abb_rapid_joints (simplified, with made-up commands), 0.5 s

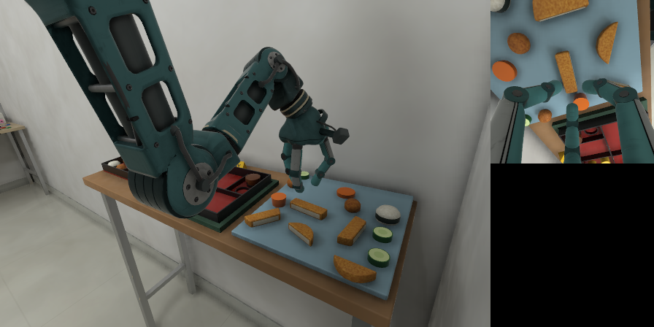R joints -3 5 117 -31 -95 -137, 432 -36 90, 0 0 -100, -64 77 0, 33, tips 0 -25 153, 21 12 153, -22 13 152. Torso joints 778. Base. Camera -25 -260 345, 71 60 -38, 61 -78 -9
MoveAbsJ [-3.3,5.2,116.8,-30.9,-94.6,-136.9], v10, fine, tool0;
g_MoveTo 33.2;
Set_thumb [0.0,-25.0,152.6];
Set_index [21.4,12.3,152.9];
Set_middle [-21.7,12.5,152.5];
Set_torso [778.2];
Set_base [0.0,0.0,0.0];

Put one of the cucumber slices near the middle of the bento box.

MoveAbsJ [18.7,9.5,106.9,-28.4,-87.0,-139.1], v300, fine, tool0;
g_MoveTo 33.4;
Set_thumb [0.0,-24.3,152.5];
Set_index [20.9,12.2,152.8];
Set_middle [-21.2,12.4,152.3];
Set_base [-0.1,0.0,0.0];
